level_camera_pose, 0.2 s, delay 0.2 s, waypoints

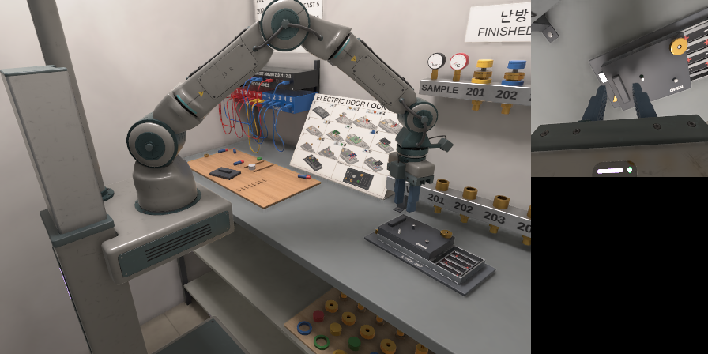R 333 408 740, 0 100 0, 28 0 -96, 37. Base. Camera 511, -2 40 92, 100 5 0
R583602435500600500528500404037 B500500500

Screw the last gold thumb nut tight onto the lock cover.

R565601454500600500548500412037
